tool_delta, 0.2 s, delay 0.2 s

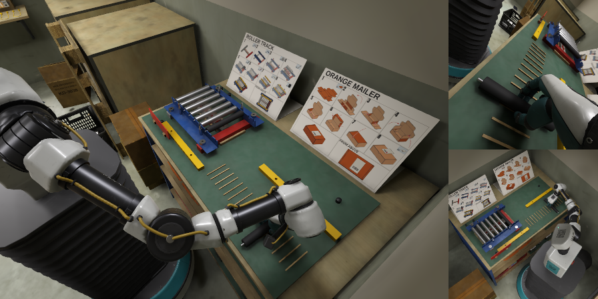R 92 730 341, 0 100 0, -57 0 82, 24, tips 15 27 124, 24 66 125, 6 66 125, -10 40 66, -21 39 59. Base. Camera 757, -5 73 68, 100 6 0

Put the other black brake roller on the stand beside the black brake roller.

R499500478500500500483t503530489i497483494m500485494r500500495l501500497 B500500500
